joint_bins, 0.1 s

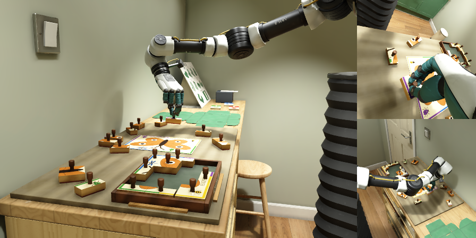R joints 14 66 58 97 -100 -105, 306 -598 96, 0 0 -100, 19 98 0, 3, tips 15 36 124, 25 53 126, 6 55 125, -9 40 60, -21 40 54. Torso joints 436. Base. Camera 1085 153 277, -72 -67 -19, -68 73 1

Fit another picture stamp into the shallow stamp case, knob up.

125 129 137 132 139 145 0 128 128 128 128 128 128 128 128 128 128 128 127 128 128 128 128 128 128 128
